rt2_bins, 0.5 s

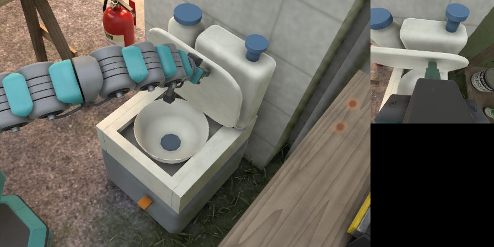R 776 323 705, 52 53 -67, 71 -70 -1, 0. Camera 614 -363 1447, 10 56 -82, 99 -7 7

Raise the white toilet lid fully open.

0 162 163 134 133 121 128 254
